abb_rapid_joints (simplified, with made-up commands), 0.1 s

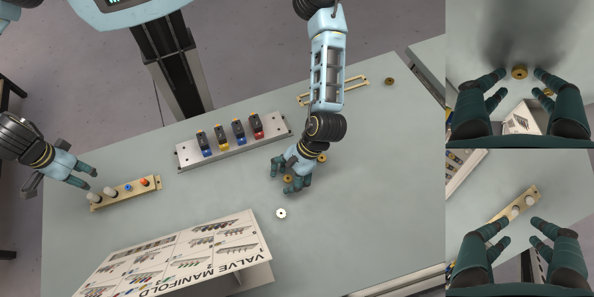R joints 45 69 -55 116 -107 90 -10, 413 -299 171, 0 0 -100, -61 -79 0, 33, tips 18 -24 131, 19 25 131, -19 25 131, -19 -24 131. L joints 55 40 -79 63 -83 53 26, 552 214 25, 12 -42 -90, 97 25 1, 42, tips 19 29 131, 19 -29 131, -19 -29 131, -19 29 131. Torso joints 848. Base. Camera 765 67 763, -45 1 -89, 29 95 -14
T_ROB_R: MoveAbsJ [45.1,68.8,-54.8,116.0,-106.7,89.6,-9.9], v10, fine, tool0;
T_ROB_R: g_MoveTo 33.0;
T_ROB_R: Set_thumb [18.3,-24.5,131.3];
T_ROB_R: Set_index [18.6,24.7,131.1];
T_ROB_R: Set_middle [-18.6,24.7,131.3];
T_ROB_R: Set_ring [-18.6,-23.9,130.7];
T_ROB_L: MoveAbsJ [55.2,40.4,-79.5,62.9,-83.5,52.7,25.6], v10, fine, tool0;
T_ROB_L: g_MoveTo 42.2;
T_ROB_L: Set_thumb [18.8,29.3,131.1];
T_ROB_L: Set_index [18.6,-29.0,131.2];
T_ROB_L: Set_middle [-18.6,-29.1,131.3];
T_ROB_L: Set_ring [-18.6,29.1,131.5];
Set_torso [847.6];
Set_base [0.0,0.0,0.0];

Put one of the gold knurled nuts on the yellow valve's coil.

T_ROB_R: Set_index [18.6,23.9,131.4];
T_ROB_R: Set_middle [-18.6,24.6,131.4];
T_ROB_R: Set_ring [-18.6,-23.8,130.6];
T_ROB_L: g_MoveTo 25.6;
T_ROB_L: Set_thumb [18.8,17.3,131.1];
T_ROB_L: Set_index [18.6,-17.0,131.2];
T_ROB_L: Set_middle [-18.6,-17.1,131.3];
T_ROB_L: Set_ring [-18.6,16.1,131.5];
Set_base [0.2,0.1,0.0];
